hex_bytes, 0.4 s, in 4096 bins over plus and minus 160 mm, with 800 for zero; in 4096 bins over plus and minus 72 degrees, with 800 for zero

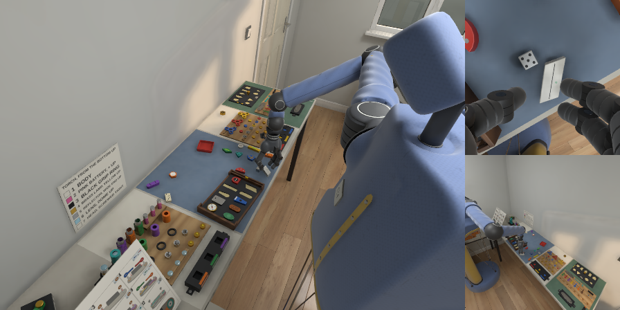R 253 1020 1173, 0 100 0, 89 0 46, 37, tips 0 -30 177, 15 29 178, -15 29 178. Base. Camera 1901, 5 63 77, 100 -7 0

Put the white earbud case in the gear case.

82B87E8338047F87D4C13800800800800800800800800800800800800
